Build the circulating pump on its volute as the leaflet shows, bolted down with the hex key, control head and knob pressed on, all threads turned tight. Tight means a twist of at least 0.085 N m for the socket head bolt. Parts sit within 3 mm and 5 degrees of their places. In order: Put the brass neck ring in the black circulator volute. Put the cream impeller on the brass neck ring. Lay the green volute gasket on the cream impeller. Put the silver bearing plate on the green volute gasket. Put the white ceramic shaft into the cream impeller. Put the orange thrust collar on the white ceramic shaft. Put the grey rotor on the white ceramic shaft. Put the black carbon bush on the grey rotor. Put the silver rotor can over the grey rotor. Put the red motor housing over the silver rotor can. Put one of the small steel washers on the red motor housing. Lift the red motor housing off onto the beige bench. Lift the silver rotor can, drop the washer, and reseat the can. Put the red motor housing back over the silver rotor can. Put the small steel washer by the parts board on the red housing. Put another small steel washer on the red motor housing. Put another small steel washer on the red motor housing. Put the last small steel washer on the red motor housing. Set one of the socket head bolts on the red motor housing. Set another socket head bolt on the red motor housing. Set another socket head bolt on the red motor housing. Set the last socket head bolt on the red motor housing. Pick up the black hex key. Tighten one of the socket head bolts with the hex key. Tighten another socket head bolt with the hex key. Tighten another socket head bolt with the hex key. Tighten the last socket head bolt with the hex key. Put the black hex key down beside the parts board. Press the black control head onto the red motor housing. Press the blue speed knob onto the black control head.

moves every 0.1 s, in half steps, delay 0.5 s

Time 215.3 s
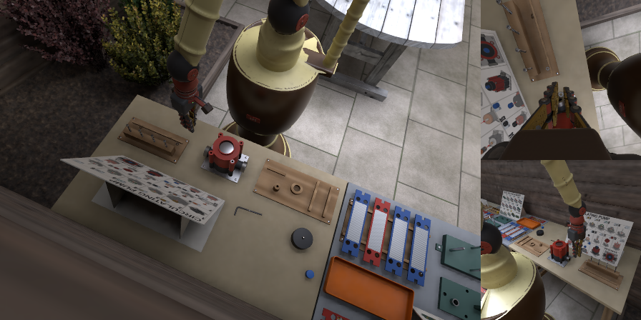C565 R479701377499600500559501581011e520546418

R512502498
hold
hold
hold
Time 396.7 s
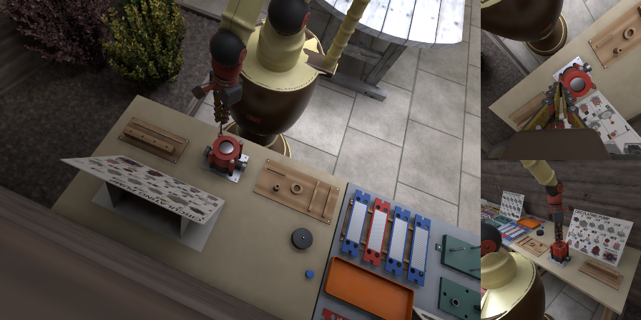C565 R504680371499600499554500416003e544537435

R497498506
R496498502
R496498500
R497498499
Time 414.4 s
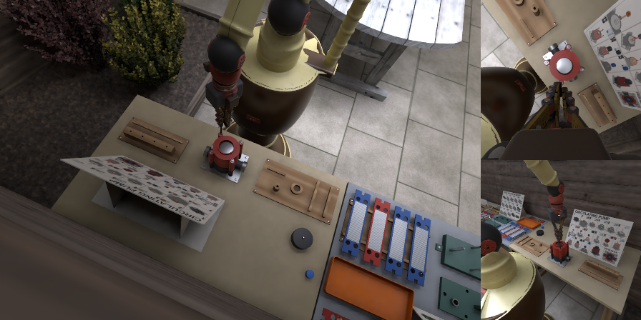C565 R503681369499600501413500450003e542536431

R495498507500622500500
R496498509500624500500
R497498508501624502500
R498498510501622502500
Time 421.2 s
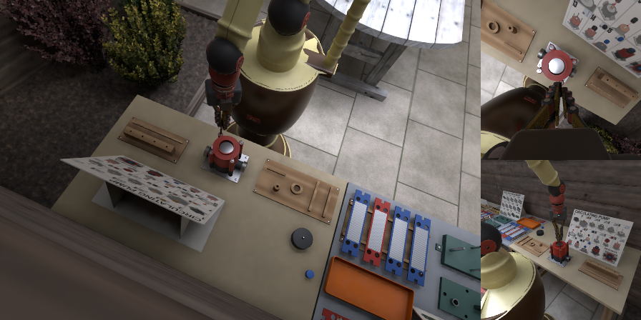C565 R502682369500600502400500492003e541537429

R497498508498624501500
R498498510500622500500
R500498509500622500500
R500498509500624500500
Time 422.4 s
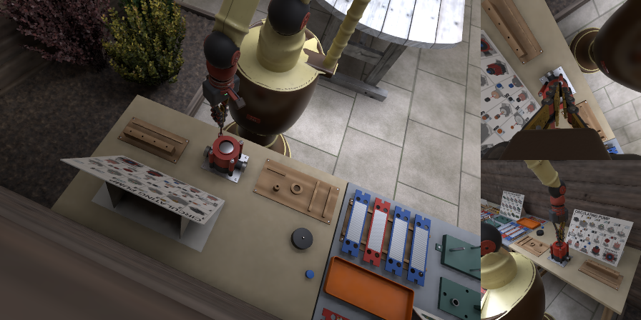C565 R502682371501600499579500561004e541536432

R502494504502534499500
R501490502502528499500
R501484502500506500500
R500480500500476500500
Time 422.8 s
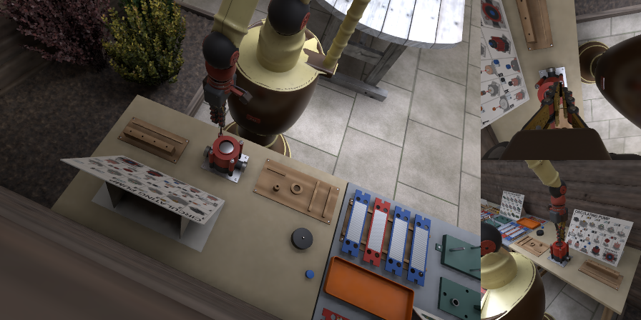C565 R501682371501600499548500588004e541536431

R500480496500448500500
R502488490500420500500
R503494485500398500500
R506498481500388500500
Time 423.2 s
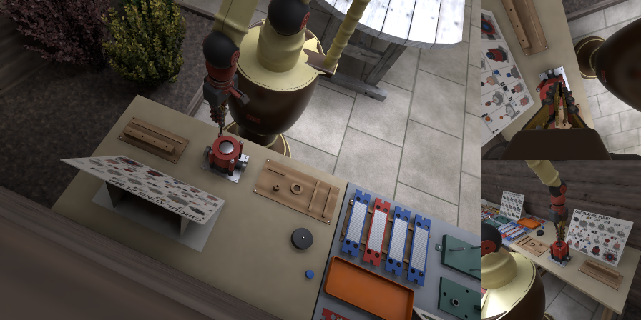C565 R501681371501600500562499579004e541536432

R507498478500386500500
R510496477500386500500
R511496474500384500500
R515496472500384500500
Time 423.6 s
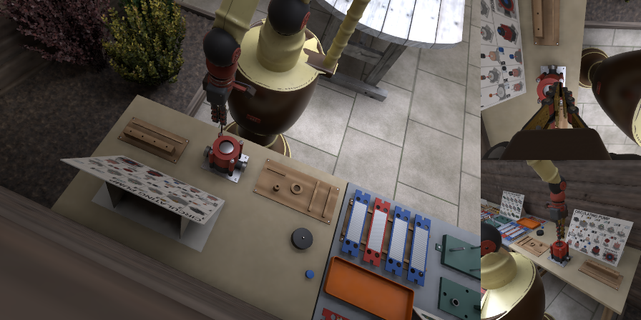C565 R502678370501600500523500597003e542535432

R516498471499386498500
R516498471499386498500
R517498473500386500500
R518496475498386501500
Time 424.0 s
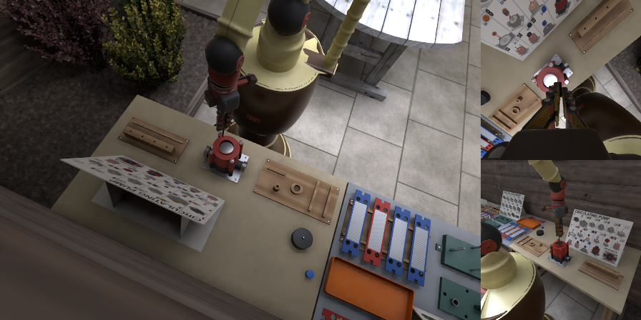C565 R503678364500600501444499583003e541536429

R518496475497384499500
R516496475499384498500
R515498476500386500500
R512498480500386500500
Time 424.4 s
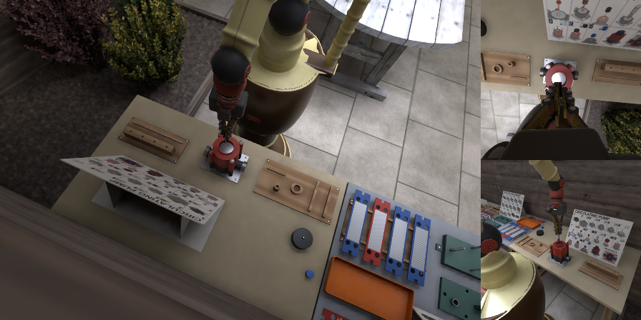C565 R507678358500600502401500514003e541537425

R513498482498384501500
R510496485498384501500
R510496488500386500500
R507496492500386500500
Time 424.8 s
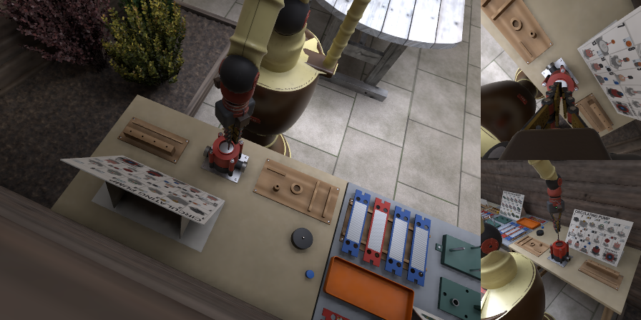C565 R510678352499600501423500436003e541537423

R503498494500388500500
R501498497500406500500
R500496500500430500500
R499496503500460500500
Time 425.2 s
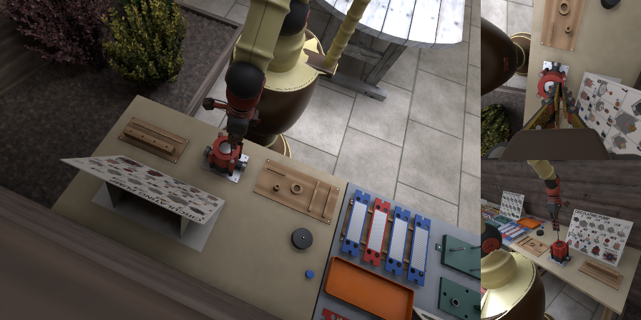C565 R513678348498600500495500400003e541538421

hold
hold
hold
hold
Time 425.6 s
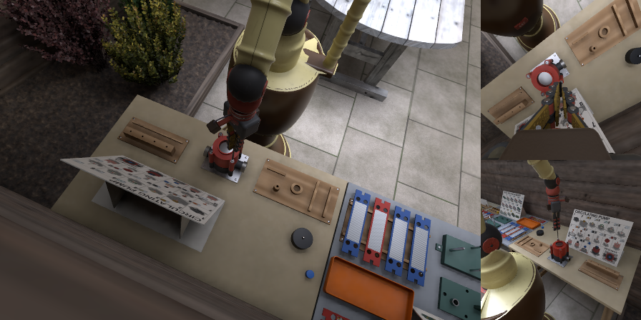C565 R514678346499600499563500422003e541538419

hold
R496496502
hold
R499498503500498500500
R499498503
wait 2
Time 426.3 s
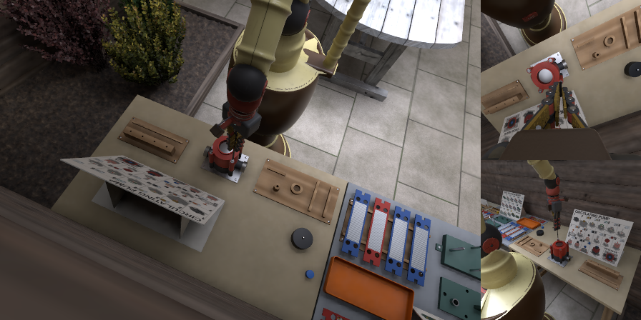C565 R514678346499600499571500430003e541538419

hold
hold
hold
R499502503499502498500
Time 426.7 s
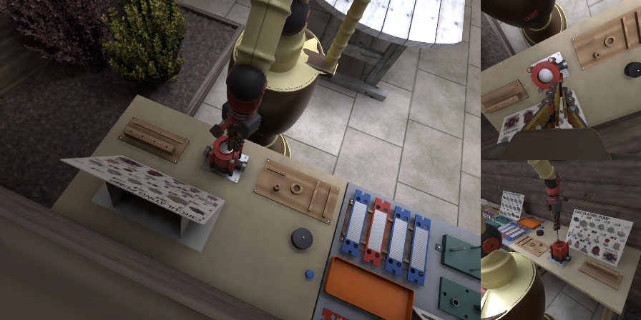C565 R514678346499600500572500430003e541538419

R499506503
R497510504
R499508503
R499504503
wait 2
R499502503500532500500
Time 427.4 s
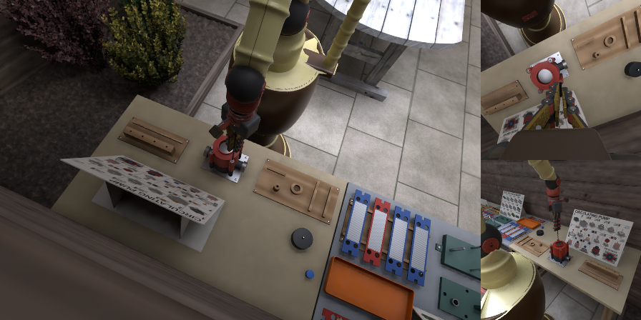C565 R514679346500600499571500430003e541538419

R500502500500566500500
R502502499500594500500
R501502497500612500500
R499502498500622500500
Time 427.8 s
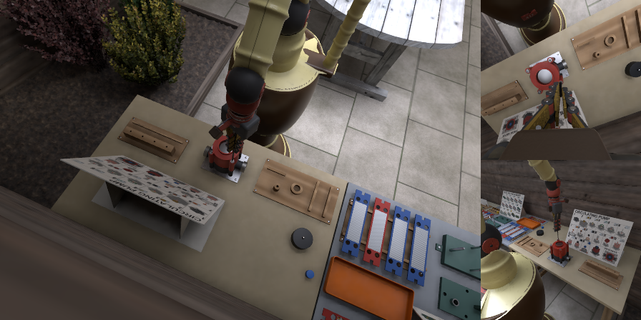C565 R514680346500600499571500430003e540538418

R496502497500624500500
R495502498500624500500
R495502498500626500500
R494502501500626500500
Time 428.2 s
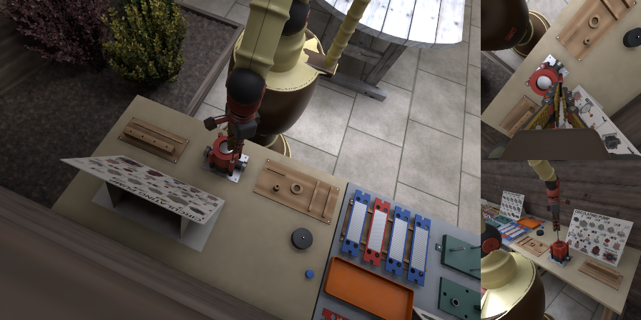C565 R514680345499600499529500404003e540539417

R492502502500624500500
R493502504500624500500
R493502504501624502500
R494502506501624502500
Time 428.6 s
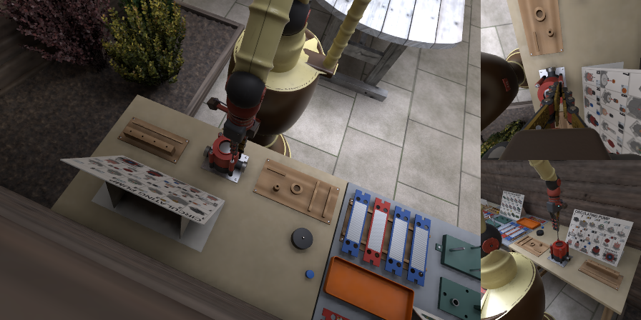C565 R514680344500600501444500417003e540539416

R492502506500624500500
R493502508500624500500
R494502510500624500500
R496502509501626502500
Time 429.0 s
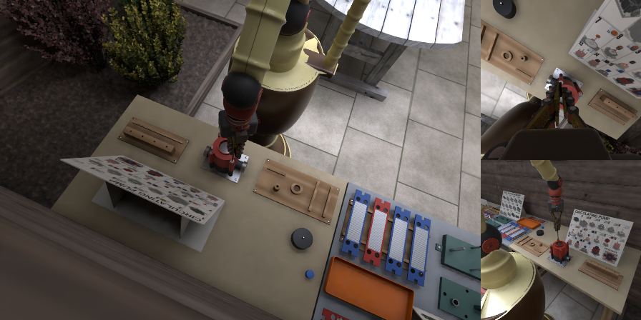C565 R513680344501600501400501491003e539539415

R497502511502626499500
R498502510502624499500
R498502510500624500500
R501502511501624502500
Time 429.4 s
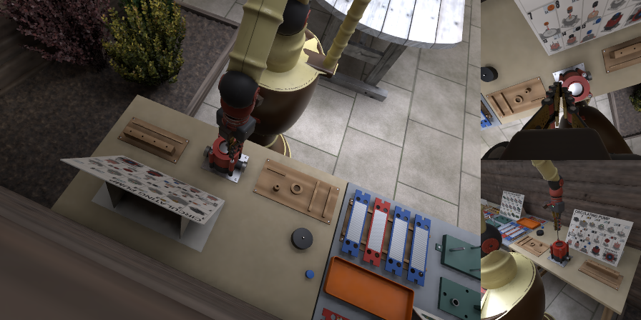C565 R512680344502600500430501572003e539539415

R503502510500624500500
R505502509502624499500
R504502507502622499500
R503502505502606499500
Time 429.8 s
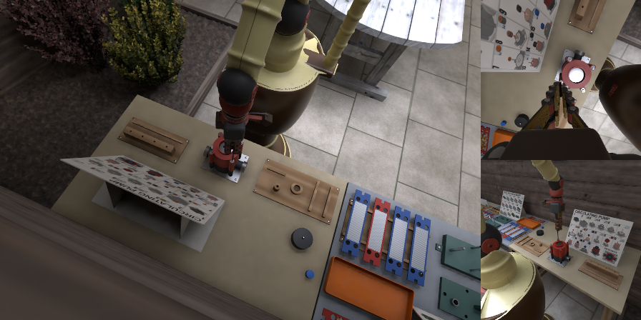C565 R511680345502600499512500599003e539539416

R503502505500584500500
R503502505500550500500
R500502504500520500500
hold
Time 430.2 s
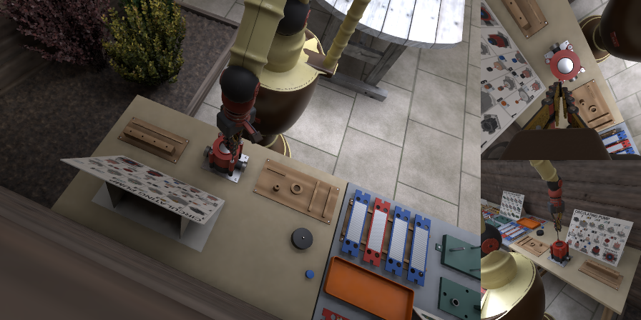C565 R512680346501600498584500554003e540539418

hold
R500494504500494500500
R500486504500484500500
R497486504500460500500
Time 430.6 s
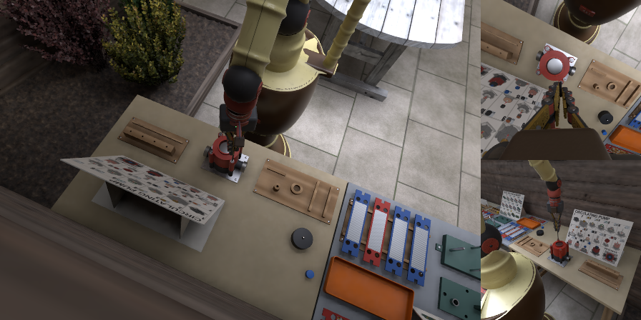C565 R513680346500600498600500507003e540538418

R495492503500436500500
R494498501500408500500
R495498498501390502500
R495496498501380502500
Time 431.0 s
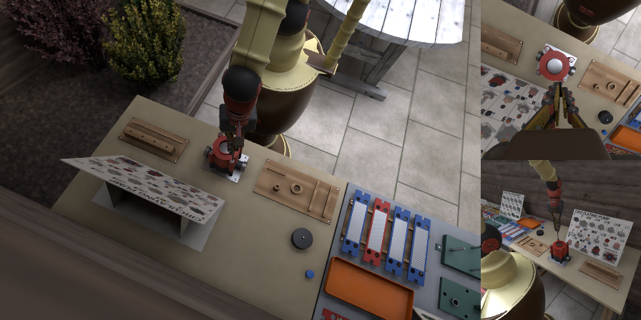C565 R513680346501600498600500509003e540538418

R495496498500378500500
R497498499500378500500
R497498499500380500500
R499498498500380500500
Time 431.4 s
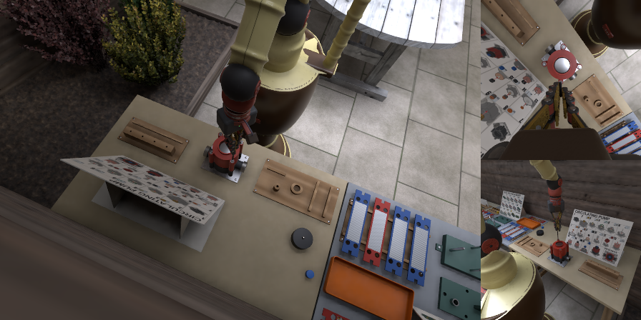C565 R512679346501600499582500558003e540538419

R500498496500378500500
R503498496500378500500
R504498498500378500500
R504496498498378501500
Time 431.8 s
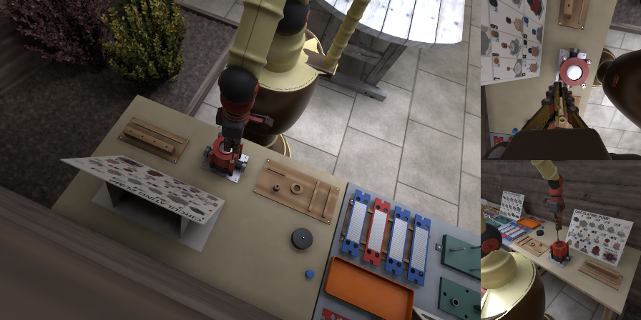C565 R511679345501600500508500600003e539538417

R504496500498378501500
R504496503500378500500
R504498503500378500500
R504498503500378500500
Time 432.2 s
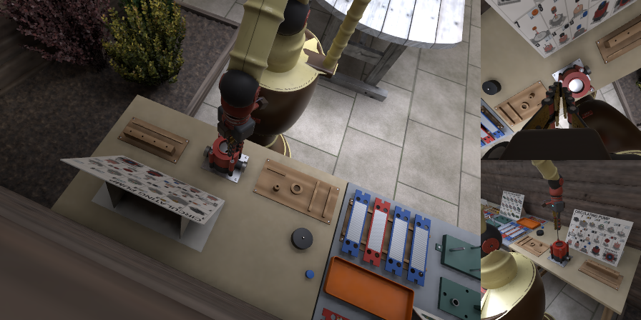C565 R512679344501600501429500570003e539539416

R505498504500378500500
R504498507500378500500
R502498508498378501500
R502498508498378501500
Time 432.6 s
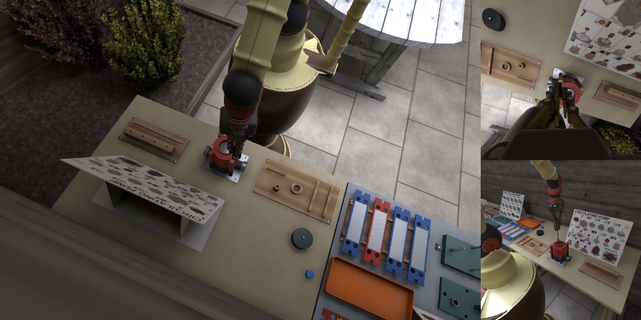C565 R513679344500600501401500489003e540539416

R500498509501378502500
R500498509501378502500
R497498508500382500500
R497498506500396500500
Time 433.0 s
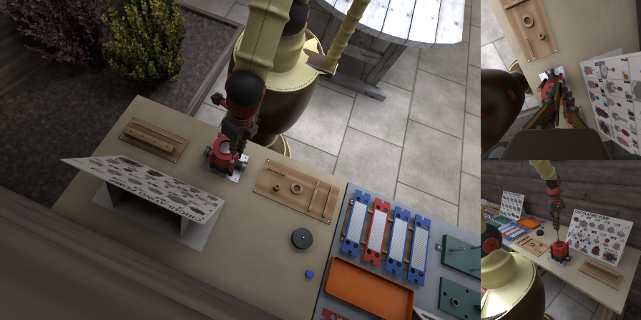C565 R514679344499600501445500417003e540539417

R497498506500418500500
R498502505500452500500
R500506504
R499504503
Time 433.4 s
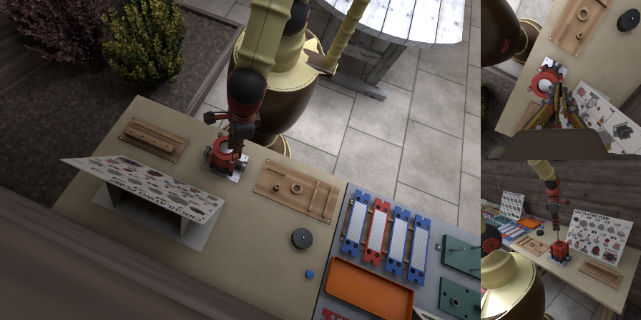C565 R514680345499600500529500404003e541538418

R499502503500500500500
hold
hold
R499498503500532500500
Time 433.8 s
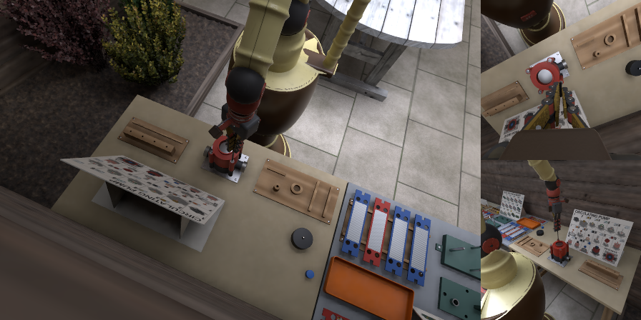C565 R514680346499600499571500429003e541538418

R500498500500566500500
R500498500500594500500
R499498498500610500500
R498498496500620500500
R496498497500624500500
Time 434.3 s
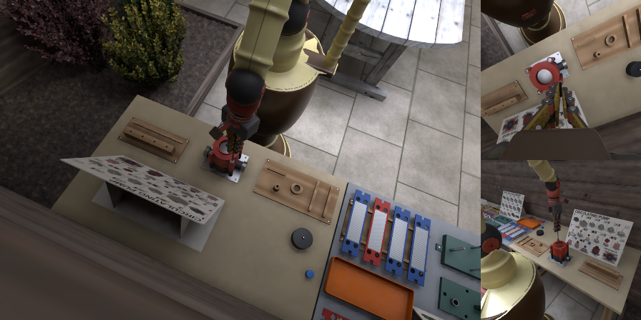C565 R514681346499600499571500430003e540539418

R496498497500624500500
R495498498498624501500
R493498499500622500500
R492498502500622500500
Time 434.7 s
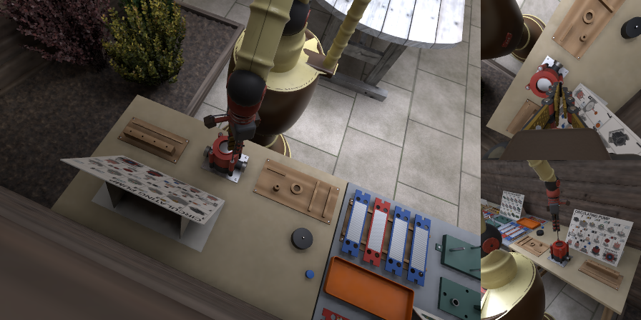C565 R514681345499600500517500402003e540539417

R492498502500624500500
R493498504501624502500
R493498504501622502500
R492498506500622500500
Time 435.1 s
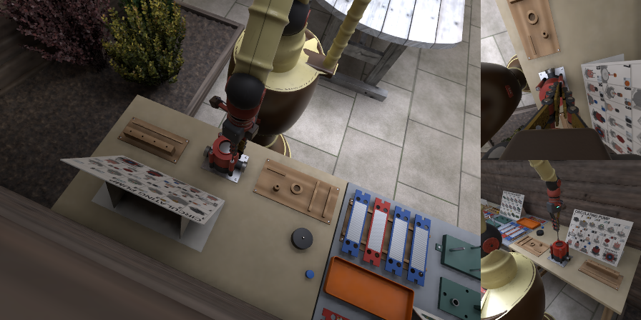C565 R514681344500600501434500425004e540539416

R493498508500624500500
R493498508500624500500
R496498509503622501500
R496498509503622501500
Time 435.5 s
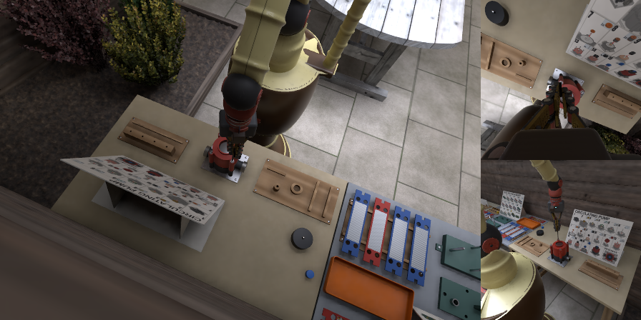C565 R513681344501600501400501503004e539540415

R498498510501624502500
R498498510500624500500
R501498511500624500500
R502498508502624499500
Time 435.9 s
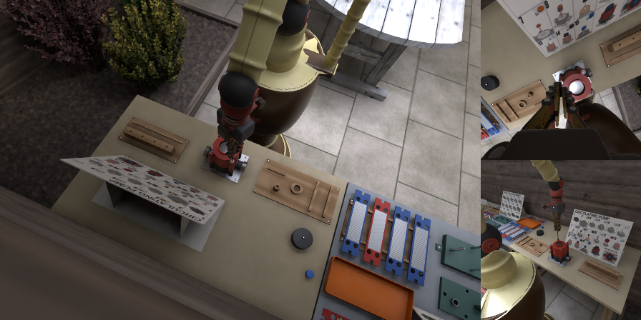C565 R512681344502600500440501580004e539539415

R504498507503622501500
R504498507503620501500
R504498507500604500500
R503498505500584500500
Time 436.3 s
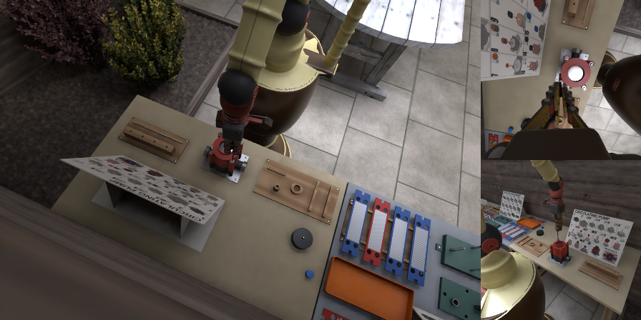C565 R511681345502600499524500597004e539539417

R500498504502548499500
R499496503502518499500
hold
hold
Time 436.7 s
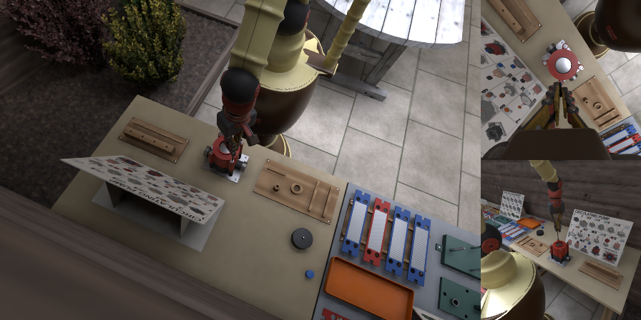C565 R512681346501600499590500544004e540539418

R499492503500494500500
R499486503500484500500
R497486504500460500500
R495492503500434500500
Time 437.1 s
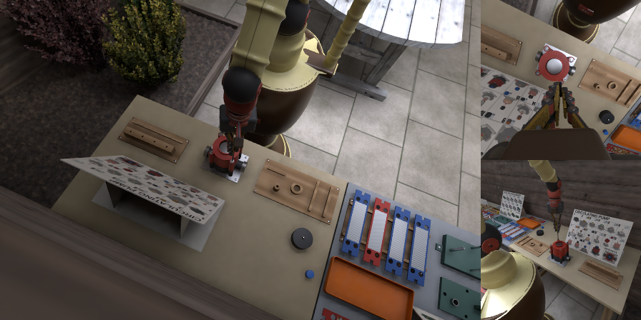C565 R513681346501600498600500506003e540539418

R494498501500408500500
R495498498501390502500
R495498498501380502500
R495496498500378500500
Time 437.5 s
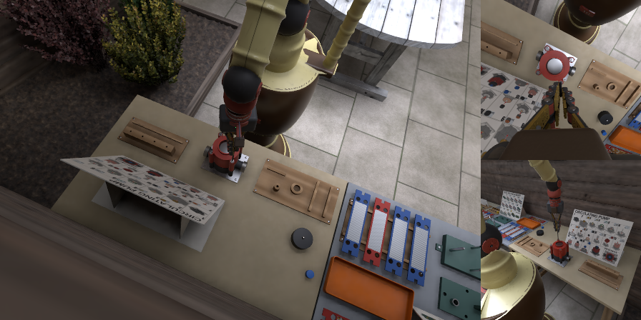C565 R513680346500600498599500510003e540538419

R496496497500378500500
R498498496500378500500
R499498498500378500500
R501498497500378500500
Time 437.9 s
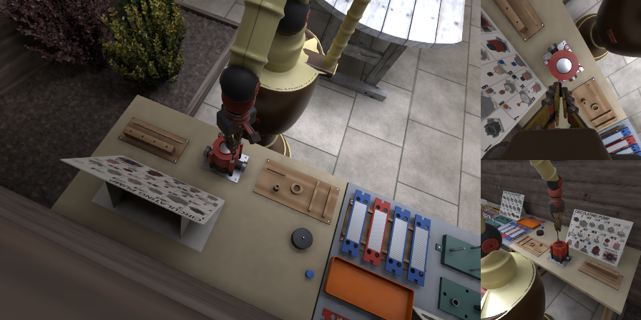C565 R512680346501600499575500566003e540538418

R501496497498378501500
R502496499500378500500
R504496500500380500500
R504498500500380500500
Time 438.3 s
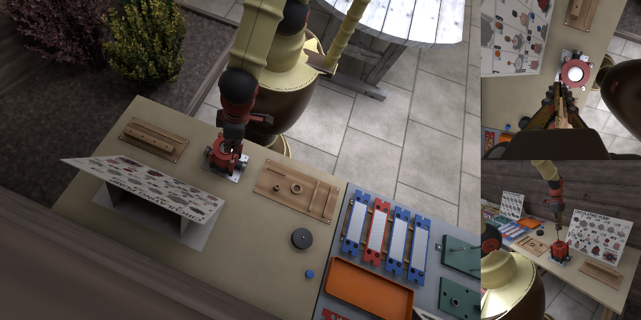C565 R511680345501600500497500600003e539539417

R504498500498378501500
R505496502498378501500
R505496504500378500500
R503498505501378502500
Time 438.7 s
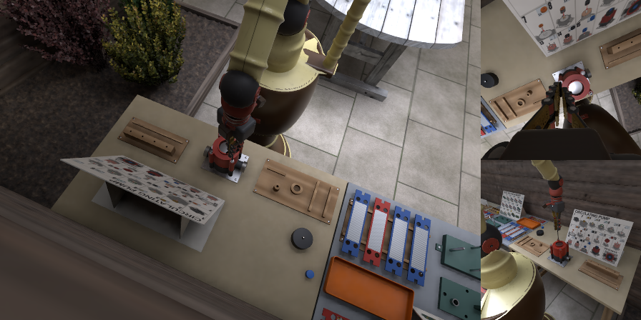C565 R512680344501600501421500561003e539539416

R503498505500378500500
R504498507500378500500
R502496508500378500500
R500498509498378501500
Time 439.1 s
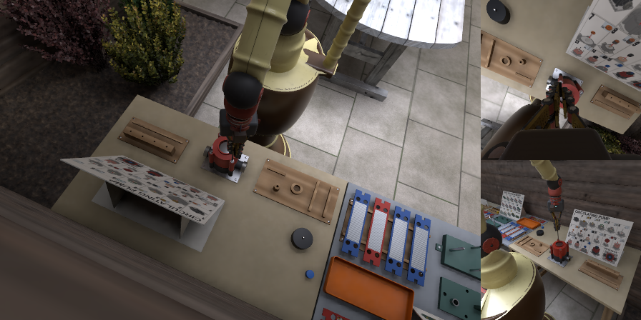C565 R513680344500600501402500479003e540539416

R498496510498378501500
R498496510500382500500
R497496506501396502500
R497498504500418500500
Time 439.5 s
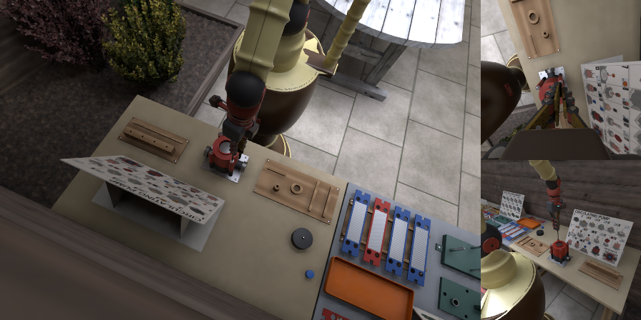C565 R514680344499600500454500411003e540539417

R497504504500452500500
R497506504500482500500
R500504504
R499502503
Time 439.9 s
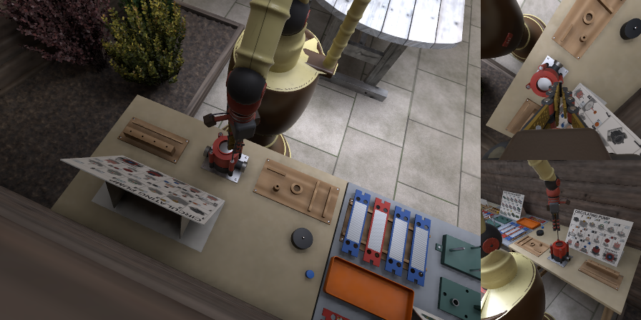C565 R514680346499600499538499408003e541538418

hold
hold
R499498503500532500500
R500498500498566501500
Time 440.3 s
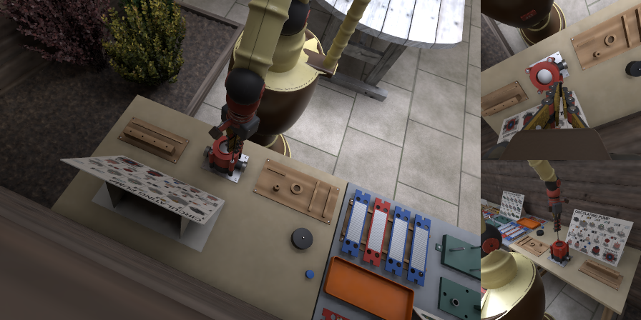C565 R514681346500600499571500430003e540539418

R502498499500594500500
R501498497500610500500
R498498496499620498500
R496498497499624498500
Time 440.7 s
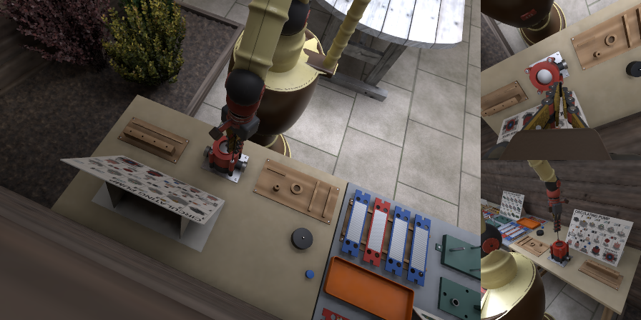C565 R514681346500600499571500429003e540539417

R496498497500624500500
R495498498500624500500
R493498499498622501500
R494498501498622501500
